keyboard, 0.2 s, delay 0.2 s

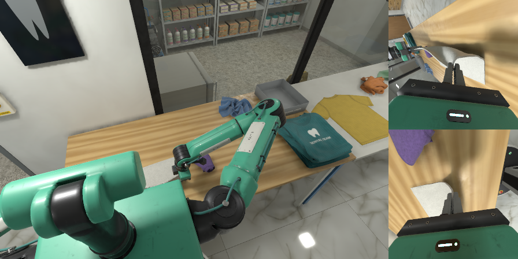R -81 884 490, -9 99 9, 31 11 -95, 3. L -455 853 367, 71 64 28, -70 70 15, 5. Base. Camera 990, -2 74 67, 100 2 0

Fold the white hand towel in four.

R> a5 f1 w15 k4 q1 l1 L> a5 f2 w12 k2 z2
